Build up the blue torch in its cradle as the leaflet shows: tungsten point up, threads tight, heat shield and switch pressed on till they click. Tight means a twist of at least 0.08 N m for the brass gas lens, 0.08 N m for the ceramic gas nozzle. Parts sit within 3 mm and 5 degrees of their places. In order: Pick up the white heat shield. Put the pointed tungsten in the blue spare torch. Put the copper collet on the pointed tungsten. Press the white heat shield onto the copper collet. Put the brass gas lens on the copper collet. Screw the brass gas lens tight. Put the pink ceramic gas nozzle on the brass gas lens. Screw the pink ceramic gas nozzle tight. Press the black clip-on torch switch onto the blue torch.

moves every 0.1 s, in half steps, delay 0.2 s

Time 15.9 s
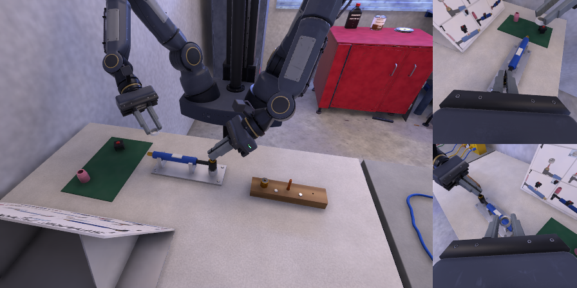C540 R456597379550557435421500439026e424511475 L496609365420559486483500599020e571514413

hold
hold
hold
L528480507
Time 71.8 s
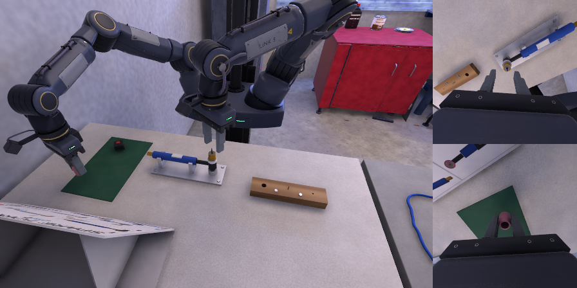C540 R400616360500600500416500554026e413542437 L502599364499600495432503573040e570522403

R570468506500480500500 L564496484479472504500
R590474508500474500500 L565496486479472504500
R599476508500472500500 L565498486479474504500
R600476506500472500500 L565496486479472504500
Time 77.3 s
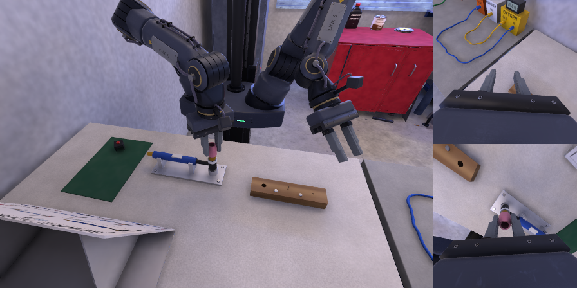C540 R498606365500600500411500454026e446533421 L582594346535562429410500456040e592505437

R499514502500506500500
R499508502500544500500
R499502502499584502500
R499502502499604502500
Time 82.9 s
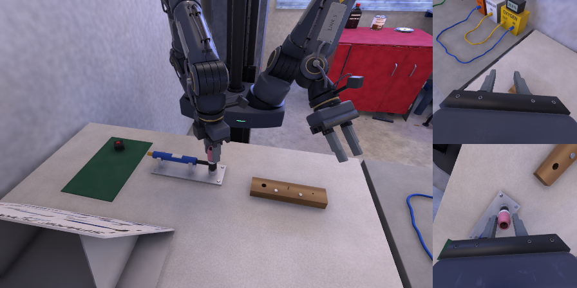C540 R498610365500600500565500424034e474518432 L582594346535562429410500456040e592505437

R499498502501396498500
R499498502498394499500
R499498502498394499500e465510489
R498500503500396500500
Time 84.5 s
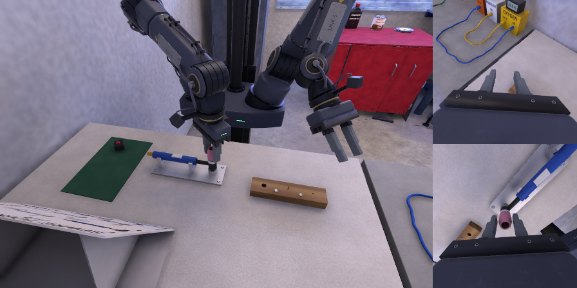C540 R498610365500600500428500569034e451528423 L582594346535562429410500456040e592505437

R499498502500396500500
R499498502498394499500
R498500503500396500500
R499500502500418500500e484522488
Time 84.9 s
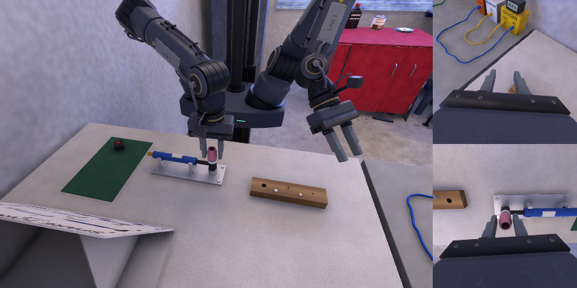C540 R498610365500600500400500496034e447532422 L582594346535562429410500456040e592505437

R499498502500460500500
hold
hold
R501498503500502500466
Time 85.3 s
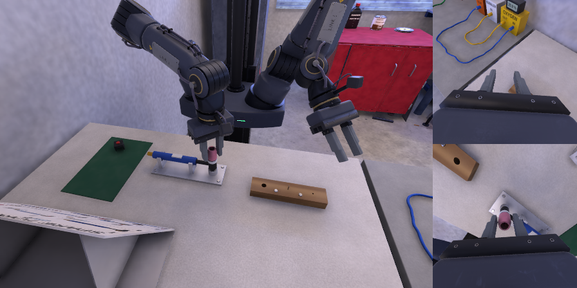C540 R498610365500600500413500451034e445535420 L582594346535562429410500456040e592505437

hold
hold
hold
hold
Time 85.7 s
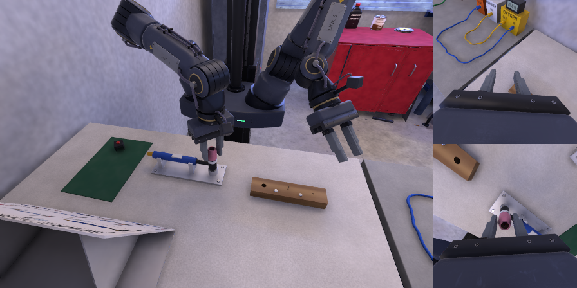C540 R498610365500600500413500451034e445535420 L582594346535562429410500456040e592505437

hold
R499500502500524500500
R499500502500566500500
R499500502500596500500
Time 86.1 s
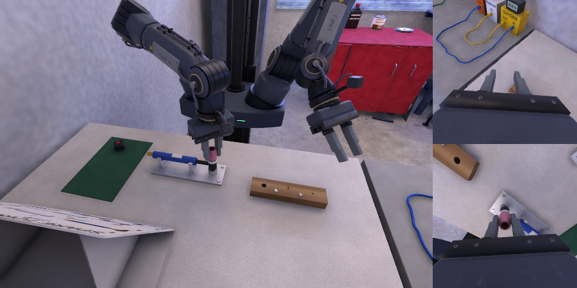C540 R498610365500600500411500453026e446534420 L582594346535562429410500456040e592505437

R499500502500604500500
R501500503500604500500
R501500503500604500500
R501500503499604502500
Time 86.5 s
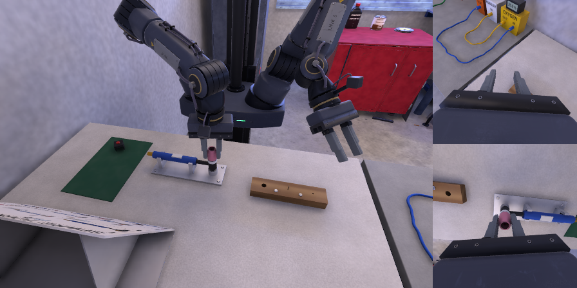C540 R498610365500600500403500523026e449530422 L582594346535562429410500456040e592505436

R501500503499604502500
R501500503500604500500
R500500500500606500500
R500500500500604500500
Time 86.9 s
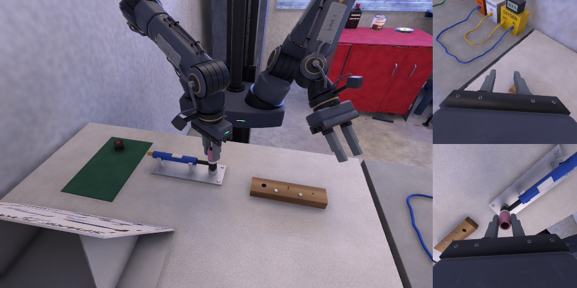C540 R498610365500600500449500586026e454526425 L582594346535562429410500456040e592505436

R502500501499606502500
R502500501499606502500e519490506
R500500500497606501500
R500500500498606499500
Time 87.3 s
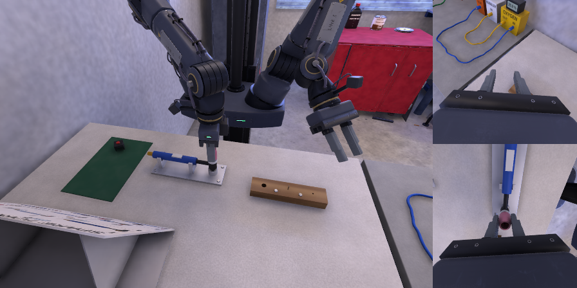C540 R498610365500600501527500596026e459523426 L582594346535562429410500456040e592505436

R500500500500606500500
R500500500499608502500
R500500500497604501500
R500500500497604501500
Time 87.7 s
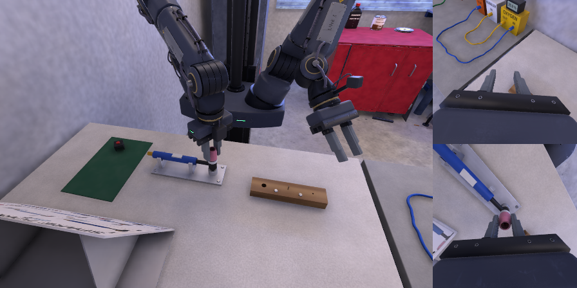C540 R498610365500600501588499547026e464520428 L582594346535562429410500456040e592505436

R500500500499606502500
R500500500499604502500
R500500500497608501500
R499500502497608501500
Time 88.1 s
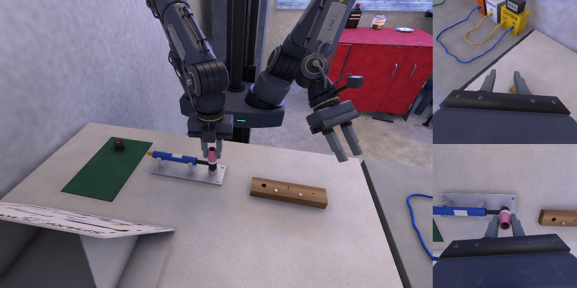C540 R498610365500600501595500470026e471518430 L582594346535562429410500456040e592505436

R499500502500604500500
R499500502500604500500
R499500502499608502500
R499500502499606502500
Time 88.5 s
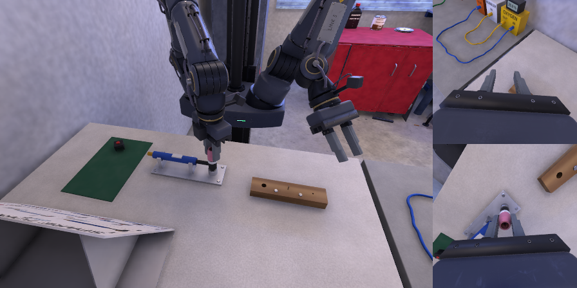C540 R498610365500600500543500410026e478517432 L582594346535562429410500456040e592505436

R499500502500604500500
R499500502500604500500
R499500502500606500500
R499500502498606499500
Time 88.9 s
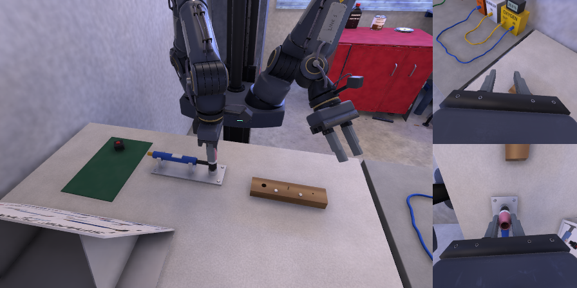C540 R498610365500600500464500407026e485517434 L582594346535562429410500456040e592505436

R499500502500608500500
R499500502500582500500
R499500502498540499500
hold
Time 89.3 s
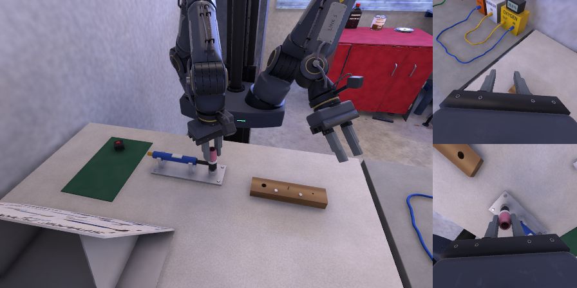C540 R498610365500600501409500459026e493518435 L582594346535562429410500456040e592505436

hold
R499500502500498500510
R499500502500498500509
hold
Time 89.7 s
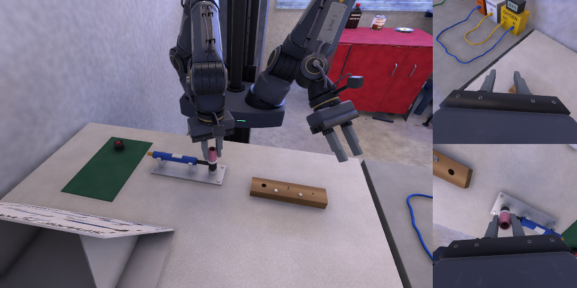C540 R498610365500600500405500468026e493518436 L582594346535562429410500456040e592505436

hold
hold
hold
R498498503498494499500
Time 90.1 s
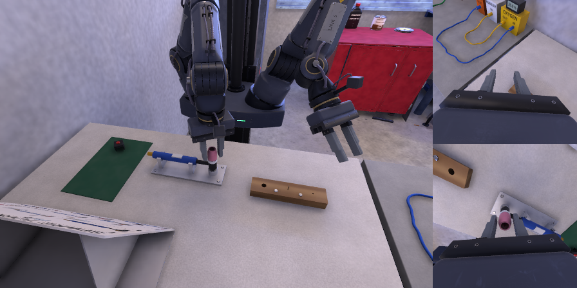C540 R498610364500600500405500468035e493518435 L582594346535562429410500456040e592505436

R498498503498456499500
R499498502500414500500
R499498502500398500500
R499498502500394500500
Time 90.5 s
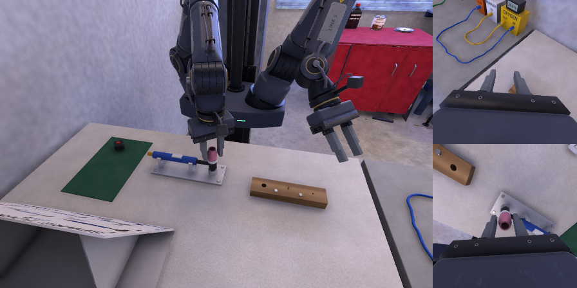C540 R498610365500600500421500438035e490518435 L582594346535562429410500456040e592505436

R498498503500394500500
R498498503501396498500
R498500503501394498500
R499498502498396499500
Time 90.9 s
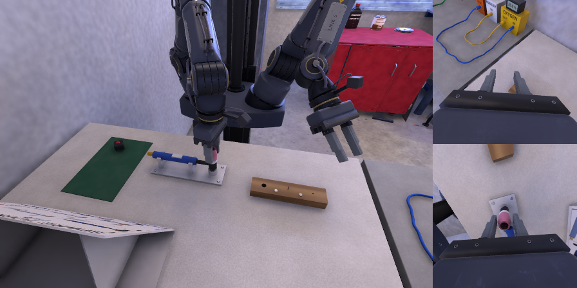C540 R498610365500600500481500402035e482517433 L582594346535562429410500456040e592505436

R499498502500394500500
R499500502500394500500
R499500502500394500500
R498498503500394500500
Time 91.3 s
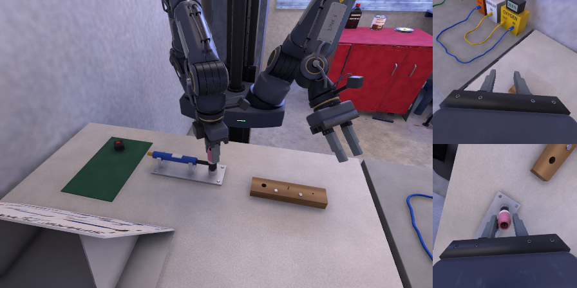C540 R498610365500600500557500418035e475517431 L582594346535562429410500456040e592505437

R499498502501396498500
R499498502501394498500
R499498502500396500500
R498498503500394500500
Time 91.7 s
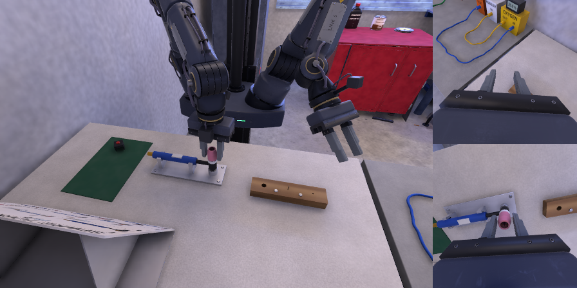C540 R498610365500600500599500485035e468519429 L582594346535562429410500456040e592505437

R498500503500394500500
R499500502498392499500
R499498502498394499500
R499498502500394500500
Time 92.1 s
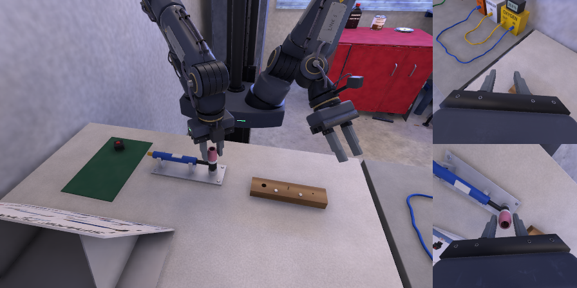C540 R498610365500600500579500561035e462521428 L582594346535562429410500456040e592505437

R501500503500394500500
R499500502500394500500e471522486
R498498503500396500500
R498498503500392500500
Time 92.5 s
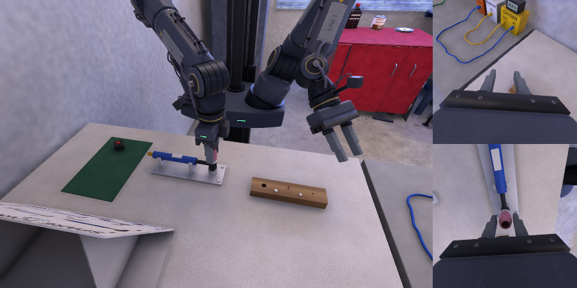C540 R498610365500600500510500599035e456524425 L582594346535562429410500456040e592505437

R501498503500392500500
R499500502500394500500
R499500502500396500500
R499500502500394500500
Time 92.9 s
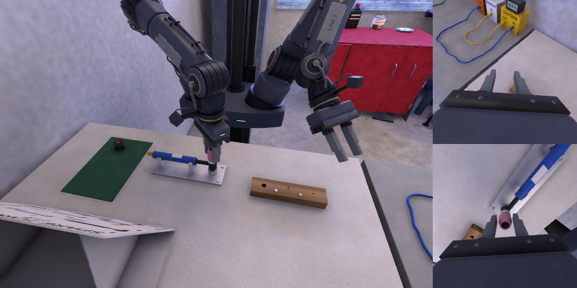C540 R498610365500600500434500576035e451528423 L582594346535562429410500456040e592505437

R499498502501394498500
R499498502501402498500
R499498502500442500500
R499498502498478499500
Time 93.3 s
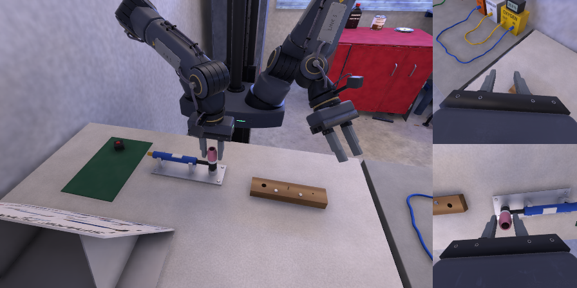C540 R498610365500600500400500506035e447532421 L582594346535562429410500456040e592505437

hold
R499500502500500500465
R501500503
hold
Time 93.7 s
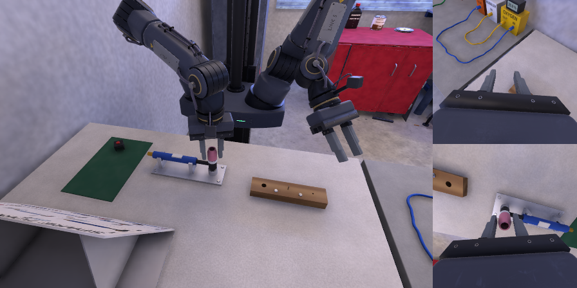C540 R498610364500600500401500487035e447533421 L582594346535562429410500456040e592505437

hold
hold
hold
R499498502500508500500
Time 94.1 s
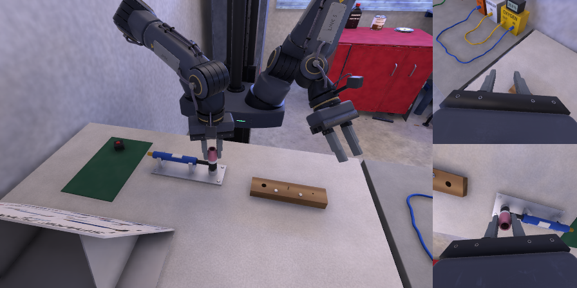C540 R498610365500600500401500487026e447533421 L582594346535562429410500456040e592505437

R499498502500546500500
R498498503500584500500
R499498502499600502500
R501498503499602502500
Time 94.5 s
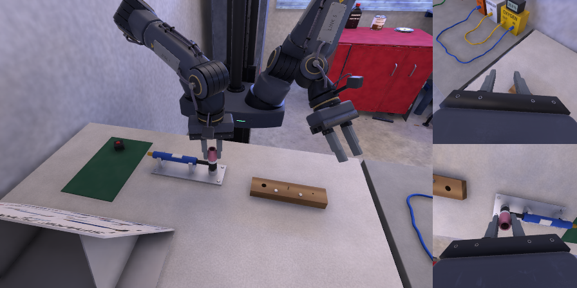C540 R498610365500600500401500512026e449531422 L582594346535562429410500456040e592505437

R501498503500604500500
R501498503500606500500e515488506
R499498502500606500500
R499498502500602500500
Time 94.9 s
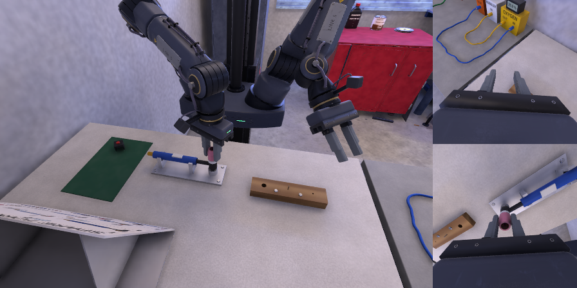C540 R498610365500600500447500585026e453527424 L582594346535562429410500456040e592505437

R502498501499604502500
R502498501499604502500
R500498500500604500500
R500498500498604499500
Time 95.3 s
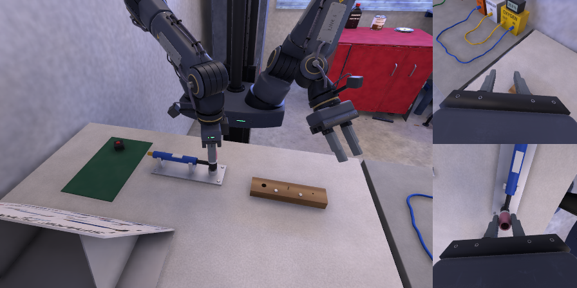C540 R498610365500600500513500599026e458524426 L582594346535562429410500456040e592505437

R500498500497604501500
R500498500499604502500
R500498500499606502500
R500498500497606501500
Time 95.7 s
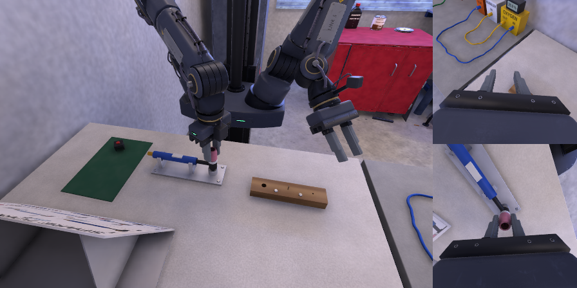C540 R498610365500600501580500561026e463521428 L582594346535562429410500456040e592505437

R500498500497602501500
R498498499497606501500
R498498499499604502500
R498498499499602502500
